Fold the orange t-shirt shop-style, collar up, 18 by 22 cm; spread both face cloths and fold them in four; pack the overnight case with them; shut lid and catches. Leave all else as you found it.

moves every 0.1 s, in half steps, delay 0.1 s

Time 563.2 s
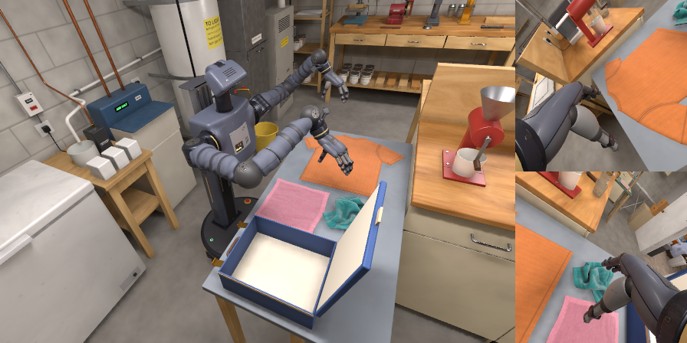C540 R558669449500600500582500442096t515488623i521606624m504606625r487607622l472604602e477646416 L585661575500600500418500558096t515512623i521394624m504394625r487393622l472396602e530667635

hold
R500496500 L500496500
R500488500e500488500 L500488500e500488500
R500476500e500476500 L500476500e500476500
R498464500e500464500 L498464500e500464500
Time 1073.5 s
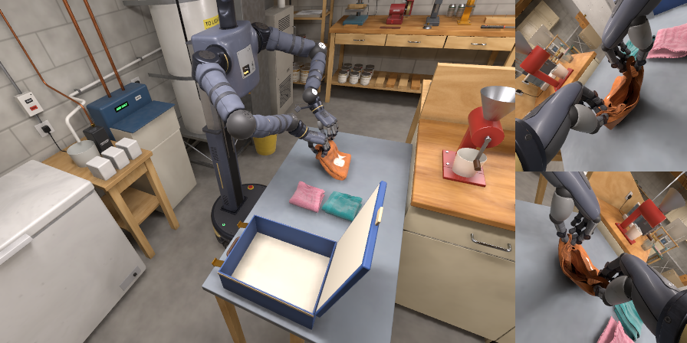C540 R553685493517598496599483503006t516539623i521560624m504561624r488557622l473558610e475609435 L567685521513599489446517582004t516460622i521442624m504441625r488445622l472444609e570613619

R511476495498498502500 L511476495
R509476495 L509476495502502500500
R509476495 L509476495
R509476495500498500500 L509476495
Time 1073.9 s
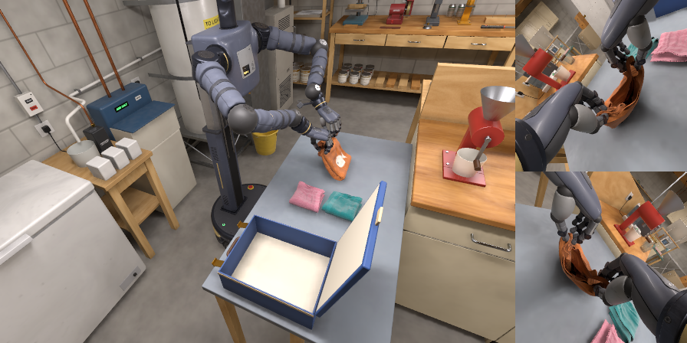C540 R555680492515599496599485504006t516539623i521560624m504561624r488557622l473558610e477604435 L570680520513599489446516583004t516460622i521442624m504441625r488445622l472444609e571609619

R509476495 L509476495502502502500
R509474495 L509474495
R507474495498500502500 L507474495e507474495
R507474495e508474499 L508474497
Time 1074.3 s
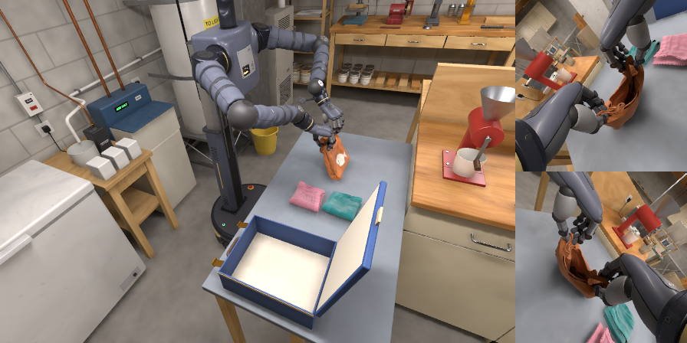C540 R557675491515599496599485505006t516539623i521560624m504561624r488557622l473558610e477600434 L572675519512599490447515584003t516460622i521442624m504441625r488445622l472444609e572605619

R508474497e508472499 L507474495502500500500
R508474497500498502500 L508474497
R507474495 L508472497502502500500
R507472495 L508472497
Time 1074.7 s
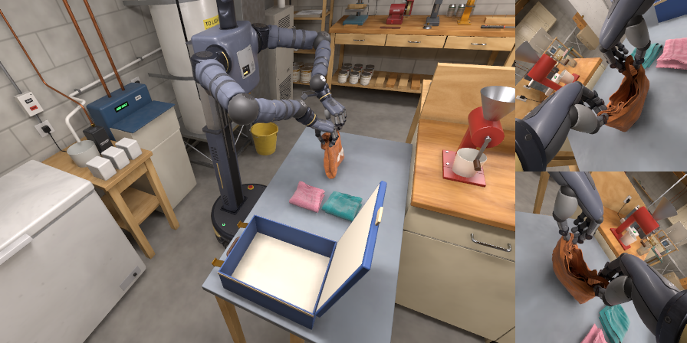C540 R559670490514599495599486506006t516539623i521560624m504561624r488557622l473558610e478595434 L573670518512599491447514584003t516460622i521442624m504441625r488445622l472444609e574600618

R504472498 L506472497
R502470500498500502500 L502472498
R502470500498498502500 L502468498502500500500
R502468500 L500468500
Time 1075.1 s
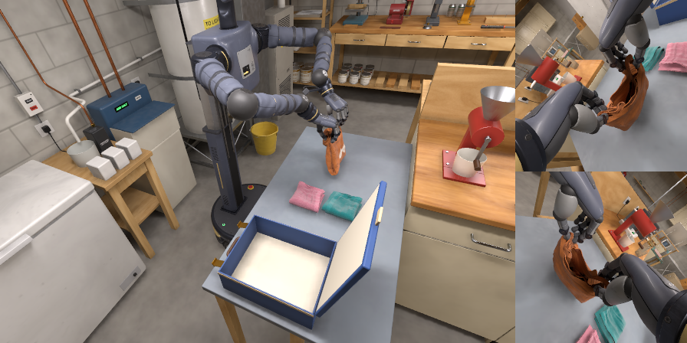C540 R560664489513599495599487506006t516539623i521560624m504561624r488557622l473558610e478590433 L575664517512599492448514584003t516460622i521442624m504441625r488445622l472444609e574597618

R498468500 L498468500502502500500
R498466500498500500500 L498468502
R498468502 L498466502e502472504
R498468502e498470498 L496468502
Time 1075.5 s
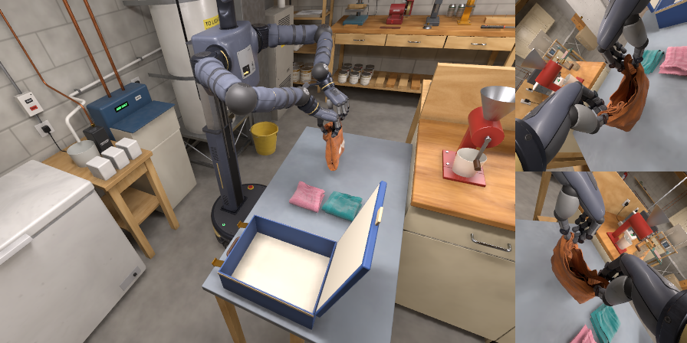C540 R560657489513599494599488507006t516539623i521560624m504561624r488557622l473558610e478586433 L575657517512599493449512585003t516460622i521442624m504441625r488445622l472444609e575592619

R496468502e498470500 L496468500
R498466502498498500500 L498468500502502498500
R494472503 L496472502
R496466500 L498466502
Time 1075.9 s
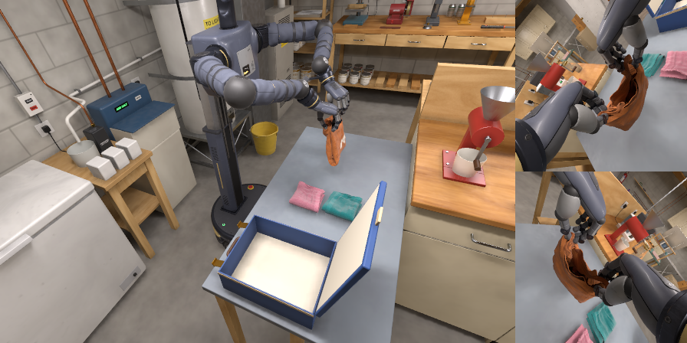C540 R559650489512599494599488508006t516539623i521560624m504561624r488557622l473558610e477581433 L574650518512599493449512585003t516460622i521442624m504441625r488445622l472444609e575587619

R496468500 L496470502
R496470502 L494468503
R494470503 L494470503
R494470503 L494470503
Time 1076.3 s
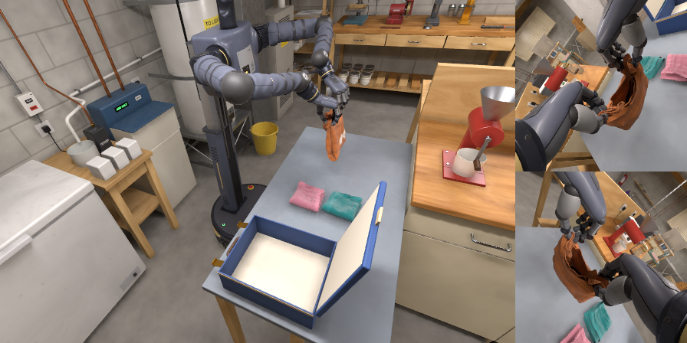C540 R559643490513599493599488508006t516539623i521560624m504561624r488557622l473558610e476577433 L573643518513599494450512585003t516460622i521442624m504441625r488445622l472444609e575583620

R494470503 L494470503
R494472505 L494472503
R494472505 L494472503
R496470502e494476501 L494470503
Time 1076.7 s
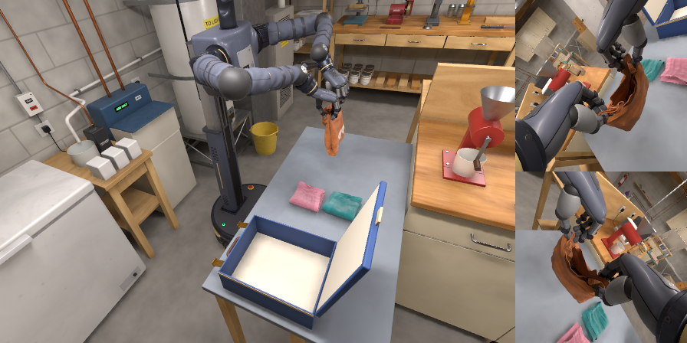C540 R557637490512599493599488508006t516539623i521560624m504561624r488557622l473558610e474573432 L572637519513599493450512585003t516460622i521442624m504441625r488445622l472444609e574580621

R494470503 L494470503
R494470503 L494470503
R494474503 L494474503
R496484502 L498484502
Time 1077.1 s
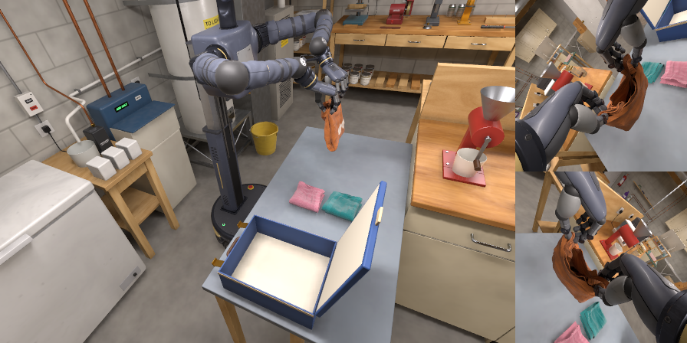C540 R556631491512599493599488508006t516539623i521560624m504561624r488557622l473558610e473569433 L571631519513599493450512586003t516460622i521442624m504441625r488445622l472444609e574577621

hold
R500498500 L500498500
hold
hold
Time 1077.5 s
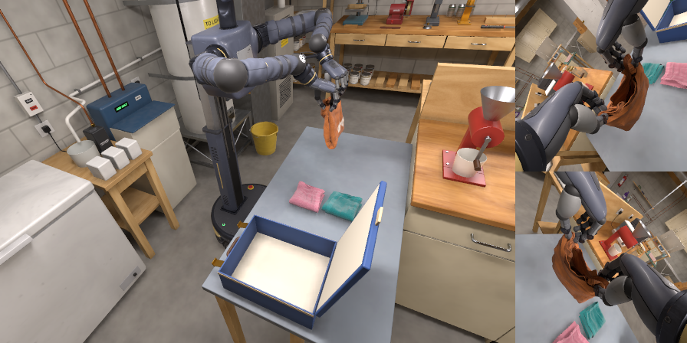C540 R556629491512599493599488508006t516539623i521560624m504561624r488557622l473558610e473568433 L571629519513599494449512585003t516460622i521442624m504441625r488445622l472444609e574576622

R500500500
L498500500
hold
hold
hold
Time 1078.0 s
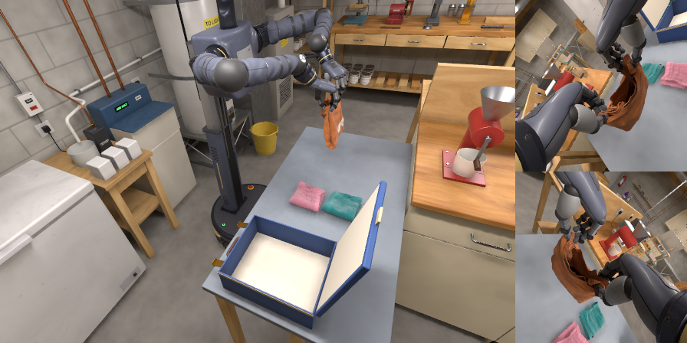C540 R556629491512599493599488508006t516539623i521560624m504561624r488557622l473558610e473568433 L571629519513599494450512585003t516460622i521442624m504441625r488445622l472444609e574576622

hold
hold
hold
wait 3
B500500497
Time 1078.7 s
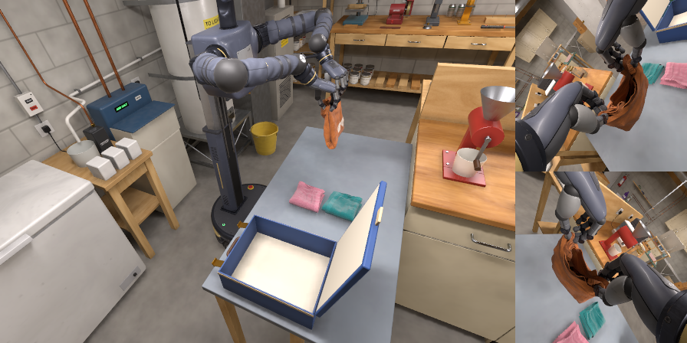C540 R556629491512599493599488508006t516539623i521560624m504561624r488557622l473558610e473568433 L571629519513599494450512585003t516460622i521442624m504441625r488445622l472444609e574576622

B500500491
B500500482
B500500474
R498500496 B500500467
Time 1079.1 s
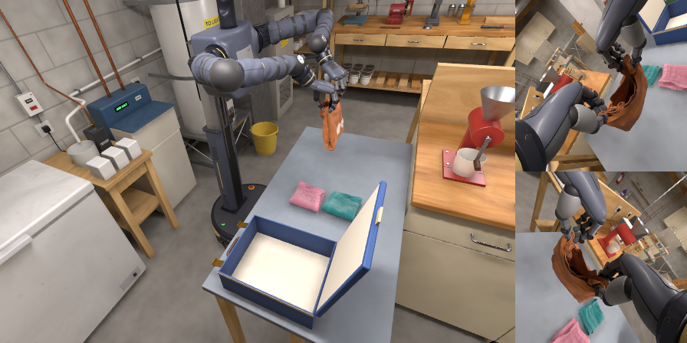C540 R553629487512599493599488504006t516539623i521560624m504561624r488557622l473558610e467568432 L568629514512599493454512588003t516460622i521442624m504441625r488445622l472444609e576576616

L498500496 B500500461
L498500498 B500500455
B500500449
B500500443
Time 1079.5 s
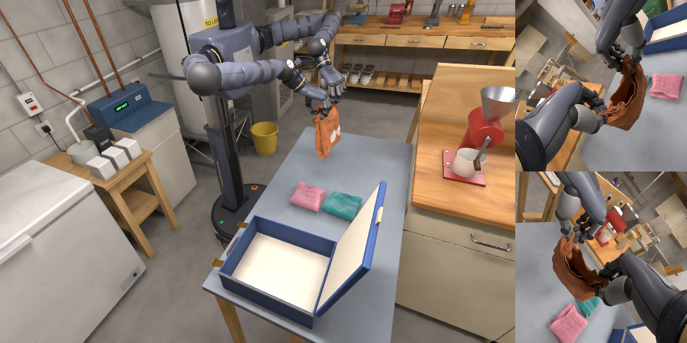C540 R543629475511599491599488493006t516539623i521559624m504561624r488557622l473558610e454568431 L562629501512599492464512592003t516460622i521442624m504441625r488445622l472444609e580576604

R498498498 B500500437
Rm500498500 L498498498 B500500433
B500500428
R498500500i500497500 B500500425
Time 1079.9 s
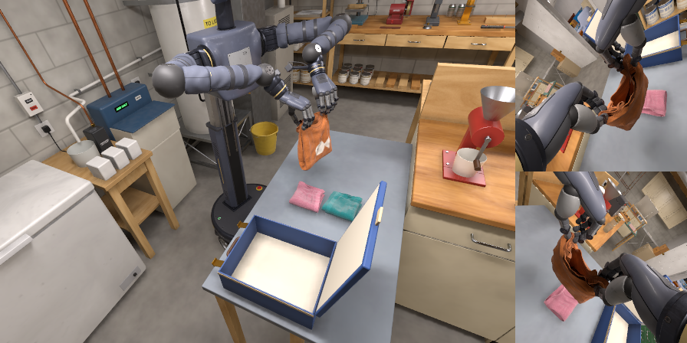C540 R524629459509599490596488474006t515539623i521559624m504560624r488557622l473558610e429568433 L548629481510599490482512598003t516460622i521442624m504441625r488445622l472444609e585576580

Rr500499500 L498500500 B500500421
Rt501504499 B500500419
Rt501505499i500496499m501498500l500499500 B500500417
Rr500499500 B500500416
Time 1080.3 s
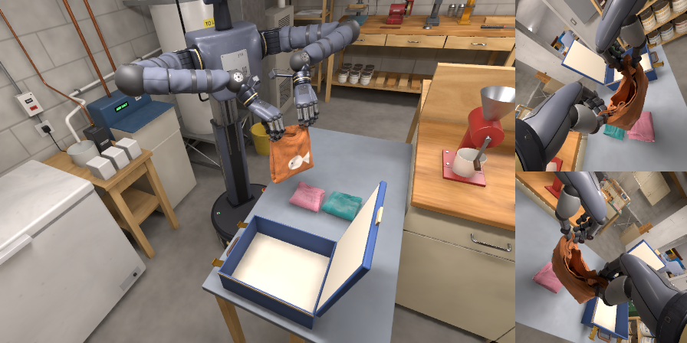C540 R497629445507599488587488452006t515539623i521559625m504560625r488556622l473558610e399568441 L525629461507599488505512599003t516460622i521442624m504441625r488445622l472444609e585576548

B500500415
Rt501506498i500496499m500497499r500498500l500499500 B500500414
B500500415
B500500417
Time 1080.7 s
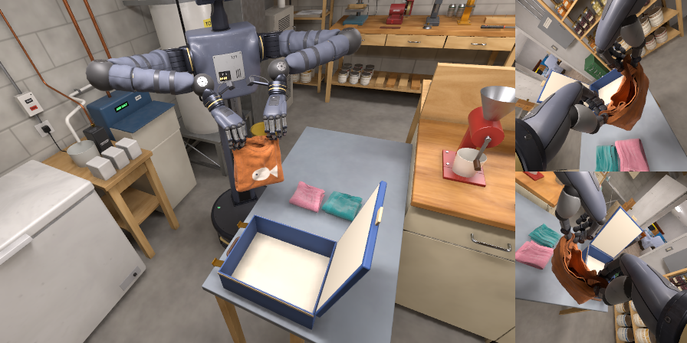C540 R466629438503599486572488432005t515539623i521559625m504559625r488555622l473557610e370568459 L496629446504599486530512595003t516459622i521442624m504441625r488445622l472444609e576576515

B500500420
B500500422
B500500425
B500500429
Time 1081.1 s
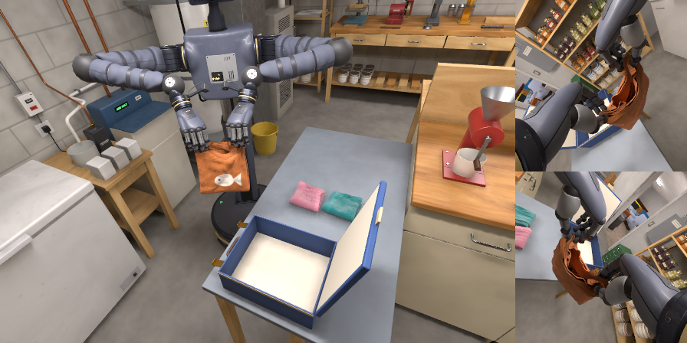C540 R435629438500599486554488417005t515539623i521559625m504559625r488554622l473556610e346568481 L467629438500599486552512585002t516459622i521442624m504441624r488445622l472444609e561576486

B500500434
B500500439
B500500445
B500500451
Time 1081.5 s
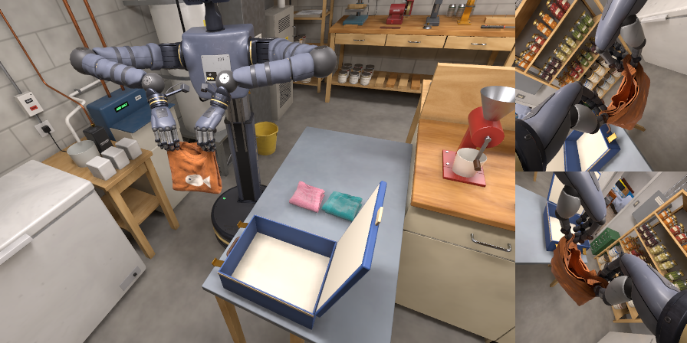C540 R411629444497599486537488408005t515539623i521558625m504559625r488554622l473556610e332568504 L442629438498599486567512573002t516459622i521442624m504442624r488445622l472444609e543576466

B500500457
L504500500 B500500463
R502500500 B500500470
B500500477
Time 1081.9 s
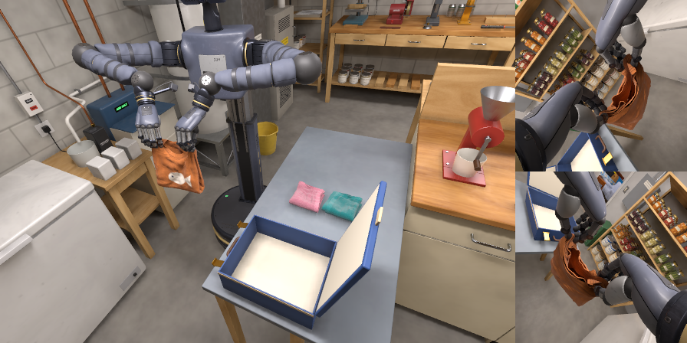C540 R396629450496599487525488404005t515539623i521558625m504559625r488554622l473556610e325568521 L426629440496599486576512564002t516459622i521442624m504442624r488445622l472444609e529576455

R504498500 B500500485
R504498500 L504498500 B500500493
B502500498
R502500500 B509500500
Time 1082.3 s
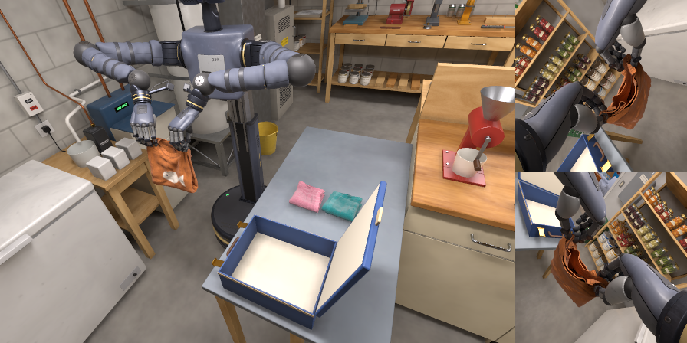C540 R392629452495599487521488403005t515539623i521558625m504559625r488554622l473556610e323568527 L422629441496599486578512561002t516459622i521442624m504442624r488445622l472444609e524576451

L500500500 B518500500
B527500500
B535500500
B543500500
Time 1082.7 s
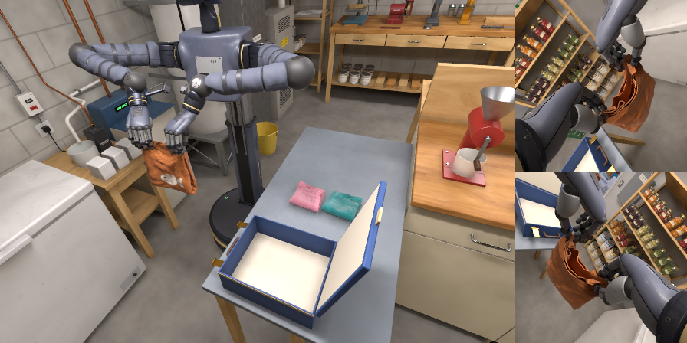C540 R389628444495599486521488403005t515539623i521558625m504559625r488554622l473556610e321568520 L419628434495599486578512561002t516459622i521442624m504442624r488445622l472444609e521576445

B550500500
B556500500
B561500499
B564500499
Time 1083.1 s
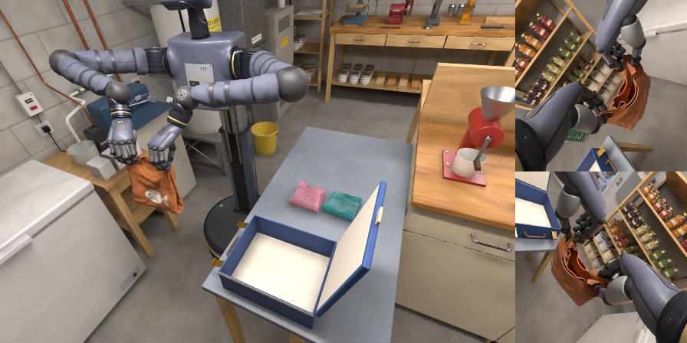C540 R382628423495599487521488403005t515539623i521558625m504559625r488554622l473556610e314568501 L412628413495599486578512561002t516459622i521442624m504442624r488445622l472444609e514576425

B567500499
B568500499
L500500500 B569500499
B568500499
